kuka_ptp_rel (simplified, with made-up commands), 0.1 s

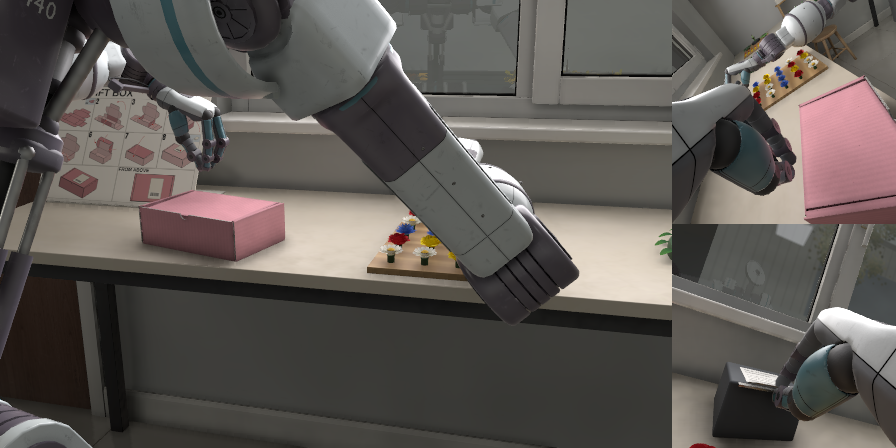R joints 63 26 -41 80 -22 -18 77, 971 -113 837, 69 32 -64, 69 -3 73, 0, tips 22 49 152, 25 68 155, 9 55 92. L joints 84 64 -61 90 119 -66 -68, 706 343 893, 3 -17 -98, -17 97 -17, 0, tips 21 -50 152, 30 -64 154, 6 -63 154. Torso joints 432. Base. Camera -542 -617 1199, 85 45 -28, 46 -89 -2

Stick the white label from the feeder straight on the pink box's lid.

R: GRIP(0.5)
R: SET_thumb({thumb_x 0.7, thumb_y 3.4, thumb_z -1.8})
R: SET_index({index_x 0.9, index_y -3.1, index_z -2.4})
R: SET_middle({middle_x 0.0, middle_y -0.1, middle_z -1.7})
